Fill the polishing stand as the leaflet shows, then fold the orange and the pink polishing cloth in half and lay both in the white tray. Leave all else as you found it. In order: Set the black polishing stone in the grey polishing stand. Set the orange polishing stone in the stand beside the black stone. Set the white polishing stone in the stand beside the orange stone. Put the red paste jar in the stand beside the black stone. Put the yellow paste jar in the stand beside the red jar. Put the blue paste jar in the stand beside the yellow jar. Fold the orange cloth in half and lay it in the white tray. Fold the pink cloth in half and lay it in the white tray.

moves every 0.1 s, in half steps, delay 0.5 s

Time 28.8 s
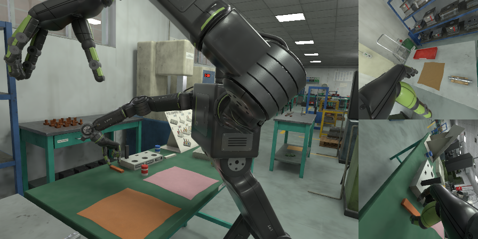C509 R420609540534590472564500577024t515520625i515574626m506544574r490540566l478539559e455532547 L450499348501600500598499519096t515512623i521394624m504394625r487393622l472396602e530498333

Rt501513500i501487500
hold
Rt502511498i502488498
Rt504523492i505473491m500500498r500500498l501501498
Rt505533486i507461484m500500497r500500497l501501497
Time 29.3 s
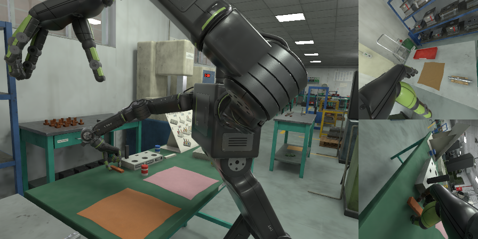C509 R420615539534590473563500577024t514520625i514574626m507544574r490540566l478539559e455537543 L451499347501600500598499519096t515512623i521394624m504394625r487393622l472396602e530498333

Rt504529486i507461483m500500497r500500497
Ri507461483m500500497r500500497l501500498
Ri507462483m500500497r500500497l501500498
Rt503524488m500500497r500500497l500500498
Rt503522490i507463485m500500497r500500497l500500498
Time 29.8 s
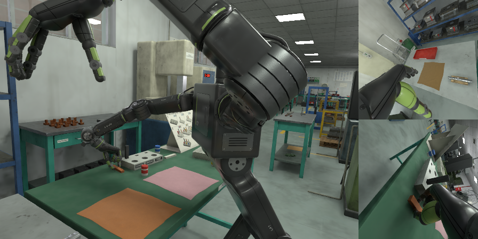C509 R421615540535590474563498577003t515538622i515568625m507544573r490540565l479539558e455537543 L450499348501600500598499519096t515512623i521394624m504394625r487393622l472396602e530498333

R500506494498500504500t502519492i506466487m500500497r500500497l500500498
R495490486501498510500t502518492i506468488m500500497l500501498
R491470478505494518500t502516493i506469489m500500497r500501498
R487452475511492525500t502516494i504476492l500501499
R484444471514490531500t501511496i503485495m500501498r500501498l500501499
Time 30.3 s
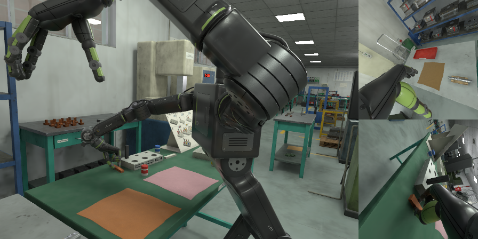C509 R421615540535590474563498577001t515540622i514568626m507544568r490540561l479540554e454537543 L450500348501600500598499519096t515512623i521394624m504394625r487393622l472396602e530498333

R482446465516490531500r499501499
R480452461516490531500l500501499e492456492
R476458457516490531500t502516494i502485495r500502499e491464486
R472460457516490531500t502517494e489470481
R474464457518490531500t501511496i501490497
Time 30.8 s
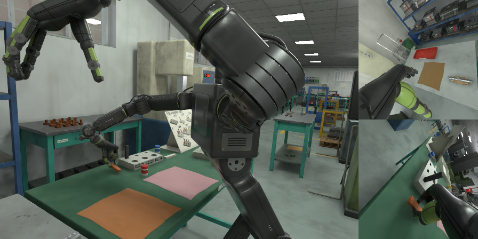C509 R417608534520596482558503581004t515535624i515564625m507544563r490541557l478541552e455528549 L450500348501600500598499519096t515512623i521394624m504394625r487393622l472396602e531498332

R474460455518490533500t501509497i501492498
R476468455518490531500r499501500
R472468455516490531500t501510497i501490497
R472468455516490531500
R472468455518490533500
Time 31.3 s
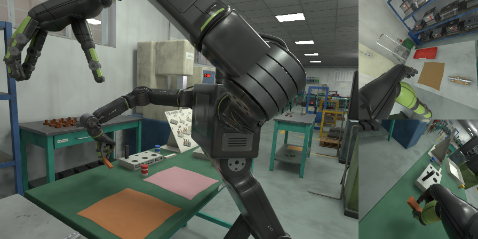C509 R408596523491600498549506587005t515534623i515564625m507545563r490543556l478542551e454518546 L450499348501600500598499519096t515512623i521394624m504394625r487393622l472396602e530498333

R472468457518490531500
R472468457516490531500
R472464455516490531500t502511497
R472464457515490527500
R483476473509494518500
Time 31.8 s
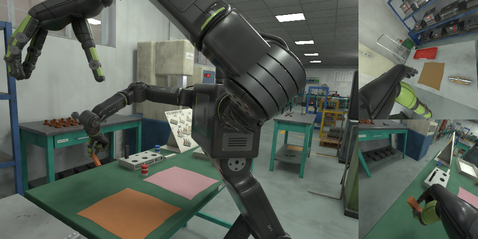C509 R399588511462592511539505592005t515534623i515565625m507545563r490543556l478542551e450514536 L450499348501600500598499519096t515512623i521394624m504394625r487393622l472396602e530498333

R496490492
hold
hold
hold
hold
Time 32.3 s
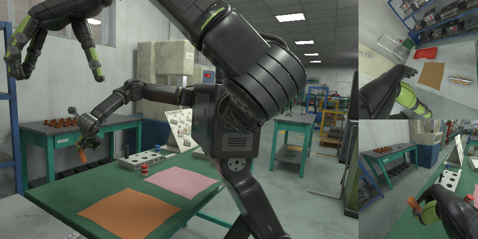C509 R391579500441579518530501595005t515535623i515565625m507545563r490543556l478542551e448511525 L450500347501600500598499519096t515512623i521394624m504394625r487393622l472396602e530498333

B498500496
B494501486
B487501472
B480502457
B473503445
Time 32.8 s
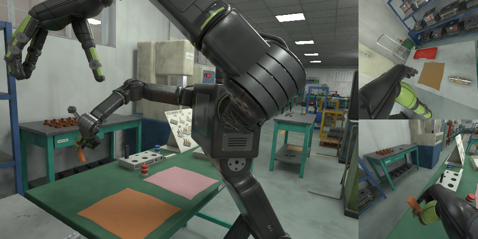C509 R391579500440578518530501595005t515535623i515565625m507545563r490543556l478542551e448511524 L450499348501600500598499519096t515512623i521394624m504394625r487393622l472396602e530498333

B469504435
B466504429
B465504427
B466504428
B469504432
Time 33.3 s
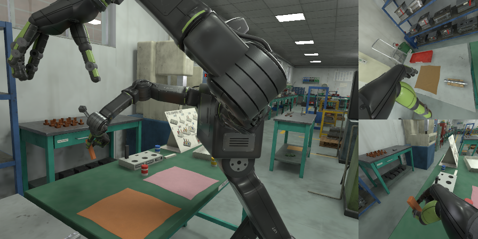C509 R402579516442578524539501592005t515535623i515565625m507545563r490543556l478542551e458511532 L445500358501600500600499509096t515512623i521394624m504394625r487393622l472396602e526498334

B472504439
B476503449
B482502463
B489501478
Ri501490498
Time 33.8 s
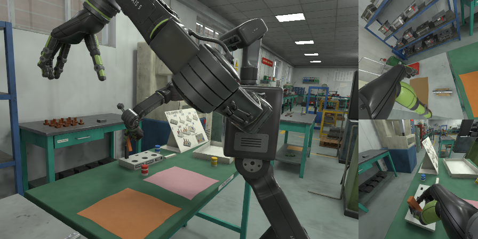C509 R439579552450578538562501579005t515535623i515565625m507545563r490543556l478542551e497511552 L440499388501600500599499483096t515512623i521394624m504394625r487393622l472396602e511498344

hold
hold
Rt501509497i502490498
R506496500500500500500t500508497i501491497
Rt500507498i501492498
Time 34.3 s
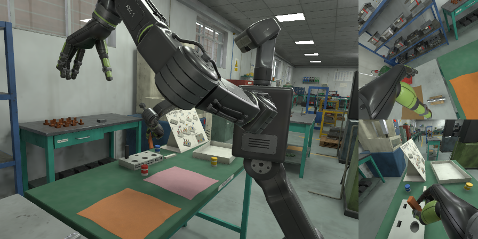C509 R463579567456578545572501569005t515535623i515565625m507545563r490543556l478542551e523511560 L441499404501600499595499469096t515512623i521394624m504394625r487393622l472396602e503498352

hold
R502498502t501508497
Ri501491498
hold
R500494502502500502500
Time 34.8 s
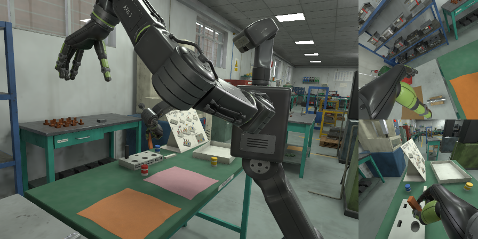C509 R462579566456578545572501569005t515535623i515565626m507545563r490543556l478542551e524511560 L440500404501600499595499469096t515512623i521394624m504394625r487393622l472396602e503498352

R490478505508498506500
R474474509515494511500t501509498
R457496516523492515500
R445526521529490519500t502511497i502489497
R445550521529490519500t502512495i502486496
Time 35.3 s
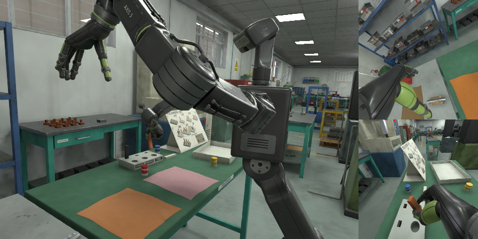C509 R462579566456577545572501569005t515535623i515566626m507545563r490543556l478542551e523511560 L440500404501600499595499469096t515512623i521394624m504394625r487393622l472396602e503498352

R455560516527490519500t502514495i503485496e478580459
R472556509525492517500t502515494i503484495e488580467
R486548507519494513500t502516494i503482494 L506496502
R494530504510496507500t502517493i502481494
R500512502504498504500t502519492i502479493
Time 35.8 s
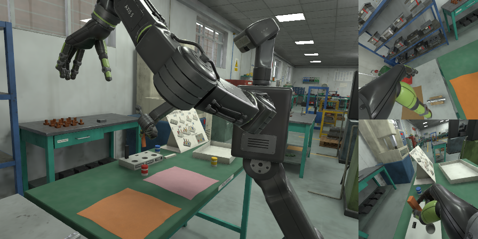C509 R451579570444562555568496573005t515536623i515566626m507545563r490543556l478542551e520514554 L440499404501600500595499469096t515512623i521394624m504394625r487393622l472396602e503498352

R502504500t502515494i503483495
Rt501508497i502490497
Rt501507498i502491498
R504498502i501491498
Rt501509498
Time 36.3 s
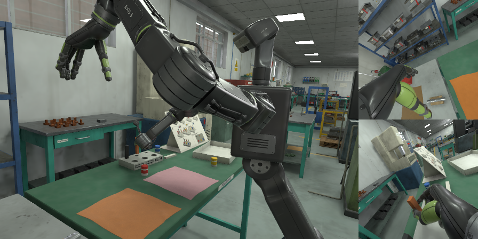C509 R444591572435546561565490576004t516536623i515565626m507545562r490543556l478542551e516531545 L440499404501600500595499469096t515512623i521394624m504394625r487393622l472396602e503498352

R504500502500498504500t501509497
R504504502500498506500
R504508502
R504508500502500502500t501507498i501492498
R504508500
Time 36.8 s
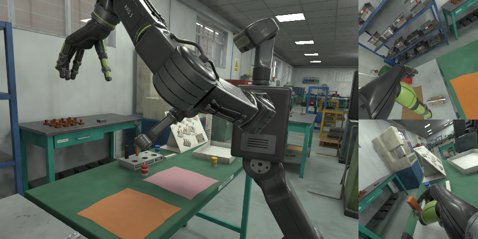C509 R444591572435546561564490576005t515535623i515565626m507545563r490543556l478542551e516531545 L440499404501600500595499469096t515512623i521394624m504394625r487393622l472396602e503498352

R502506502500500502500
R502504502
R504504500
R504502500
hold
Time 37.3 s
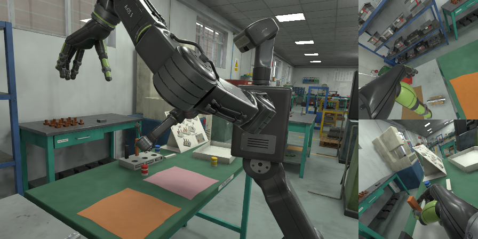C509 R444593572433544561564491576005t515535623i515566626m507545563r490543556l478542551e516533545 L440499404501600500595499469096t515512623i521394624m504394625r487393622l472396602e503498352

hold
R502504502
R504510502
R504514500500502498500
R504516500
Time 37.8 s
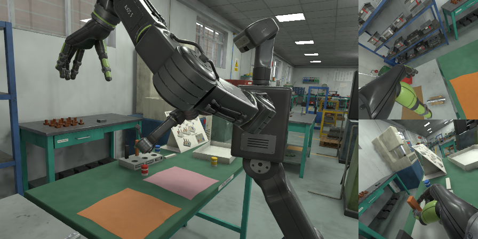C509 R444595572433543560564492576005t515535623i515566626m507545563r490543556l478542551e516534545 L440499404501600500595499469096t515512623i521394624m504394625r487393622l472396602e503498352

R502514500
R502510502t501506498i501494498
R504504502t500502500i500498500
Rt500499500i500501500
Rt499496500i500503500
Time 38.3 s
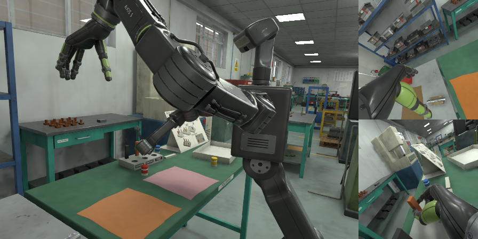C509 R444597572434544561565491576005t515535623i515566626m507545563r490543556l478542551e516536543 L440499404501600500595499469096t515512623i521394624m504394625r487393622l472396602e503498352

Rt499495500i500505500
Rt499491501i500506500m500499505r500498503l500498504
Rt500492501i500502500m500499506r500499503l500499503
Rm499500507r500499505l501498506
Rt500497500m499500506r500499503l501500503
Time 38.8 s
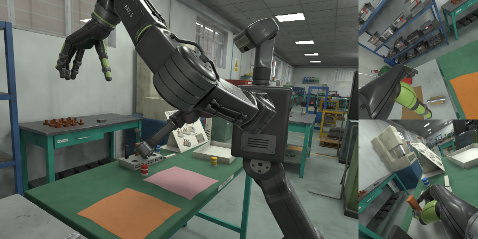C509 R444600572434544561565491576007t516534623i515567626m507545563r490543556l478542551e516538542 L440499404501600500595499469096t515512623i521394624m504394625r487393622l472396602e503498352

Rm500500505r501497504l500500503
R502498502m500500502r500498504l500500502
Rt500499500m500500502r500499503
hold
Rr500501501l501500501
